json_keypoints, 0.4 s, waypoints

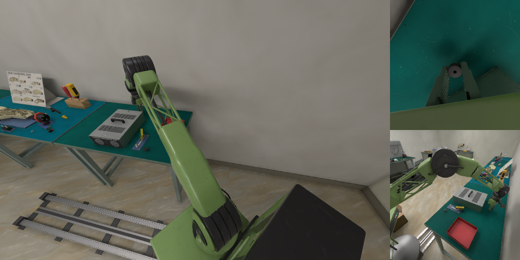R 1068 -99 29, 0 0 -100, -98 -21 0, 26. Camera 5 142 693, 57 -47 -67, -63 -78 0
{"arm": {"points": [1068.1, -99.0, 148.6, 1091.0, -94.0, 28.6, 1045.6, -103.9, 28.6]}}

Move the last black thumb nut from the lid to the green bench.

{"arm": {"points": [1069.3, -100.1, 124.5, 1089.6, -97.1, 4.5, 1049.3, -103.3, 4.4]}}
